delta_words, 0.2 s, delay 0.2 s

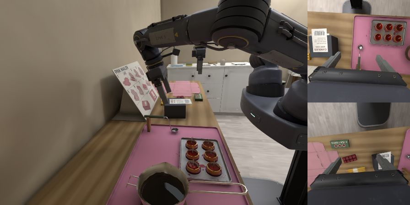R 259 145 905, 0 100 0, -20 0 -98, 110. L 45 186 590, 32 95 0, -19 7 -98, 110. Base. Camera 361, -2 35 94, 100 5 0

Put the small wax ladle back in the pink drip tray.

R right 0 tipaway 0 L right 1 up 2 tipaway 0 B500500500
